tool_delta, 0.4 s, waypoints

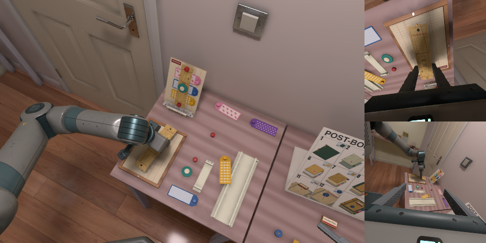R 248 618 5, -57 38 73, 69 -26 67, 128. L -74 899 377, 21 94 29, -81 0 58, 46. Base. Camera 1735, 0 89 45, 100 0 0

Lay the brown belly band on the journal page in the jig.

R500500500500500500500 L513513503494500484495 B500500500
